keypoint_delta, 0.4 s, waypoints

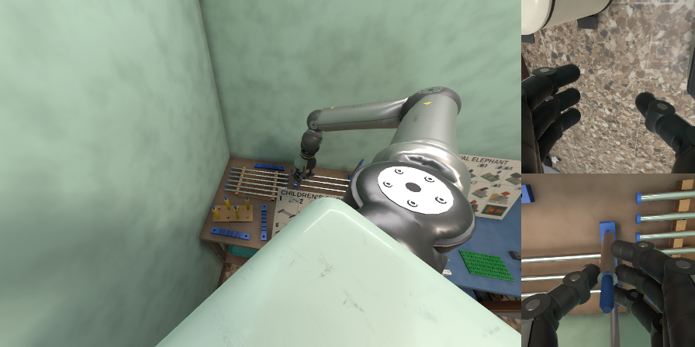R 197 674 513, 0 100 -1, -99 1 17, 11, tips 0 -15 145, 23 11 146, 0 13 144, -23 4 144. L -77 1091 -469, 2 91 -41, 25 39 89, 50, tips 0 34 145, 23 -33 147, 0 -33 147, -23 -33 147. Base. Head -41 52. Camera 1616, 0 78 62, 100 0 0

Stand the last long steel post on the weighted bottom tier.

R501521500488500502509500498t500518492i500500501m500480490r500500499 L500500500502502504499498496t500500500i500500500m500500500r500500500 B500500500 E500500
